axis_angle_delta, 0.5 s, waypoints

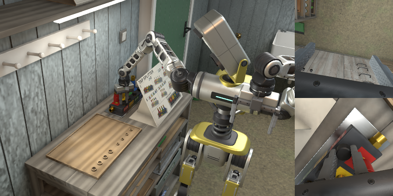R -126 -626 889, 0 0 -100, 81 -58 0, 27. L 380 134 1311, 0 0 -100, 0 100 0, 110. Base. Camera 1250 156 1857, -78 -36 -51, -44 89 6

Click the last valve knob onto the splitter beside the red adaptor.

right position: 0.0 0.0 0.1; gripper: 4.2
left position: 0.0 0.1 0.0; rotation: -1.00 0.01 0.03 0.1
base: 0.0 0.0 0.0
